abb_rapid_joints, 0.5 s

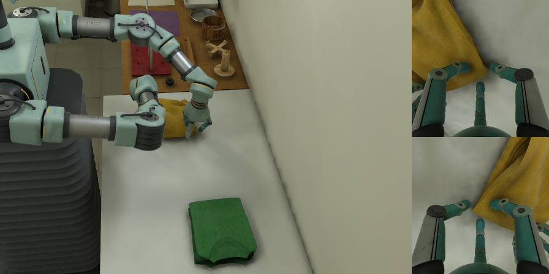R joints 80 5 -104 98 -132 81 -106, 429 87 832, 9 15 -98, 100 0 9, 43, tips 0 -29 147, 26 15 146, -26 14 146. L joints 91 2 -127 55 -93 84 23, 584 83 833, -9 16 -98, 100 1 -9, 43, tips 0 29 147, 26 -15 146, -26 -15 147. Torso joints 381. Base. Camera 387 -1095 1995, 15 69 -71, 99 -14 6
T_ROB_R: MoveAbsJ [80.5,5.2,-104.2,98.4,-131.8,81.2,-105.9], vmax, fine, tool0;
T_ROB_R: g_MoveTo 42.7;
T_ROB_R: Set_thumb [0.0,-29.2,146.5];
T_ROB_R: Set_index [25.6,14.7,146.4];
T_ROB_R: Set_middle [-25.5,14.4,146.5];
T_ROB_L: MoveAbsJ [90.8,2.1,-127.1,54.5,-92.9,84.3,23.1], vmax, fine, tool0;
T_ROB_L: g_MoveTo 43.2;
T_ROB_L: Set_thumb [0.0,29.4,146.8];
T_ROB_L: Set_index [25.8,-15.0,146.3];
T_ROB_L: Set_middle [-25.6,-14.8,146.5];
Set_torso [380.5];
Set_base [0.0,0.0,0.0];

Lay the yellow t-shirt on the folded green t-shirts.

T_ROB_R: MoveAbsJ [79.3,5.7,-105.0,98.0,-132.7,80.1,-105.8], vmax, fine, tool0;
T_ROB_R: g_MoveTo 43.0;
T_ROB_R: Set_thumb [0.0,-29.3,146.6];
T_ROB_R: Set_index [25.8,14.7,146.4];
T_ROB_R: Set_middle [-25.9,14.4,146.6];
T_ROB_L: MoveAbsJ [89.1,0.9,-127.2,52.2,-93.0,83.8,22.6], vmax, fine, tool0;
T_ROB_L: g_MoveTo 42.9;
T_ROB_L: Set_thumb [0.0,29.1,146.8];
T_ROB_L: Set_index [25.9,-15.1,146.3];
T_ROB_L: Set_middle [-25.7,-15.0,146.5];
Set_base [0.0,-0.1,0.0];
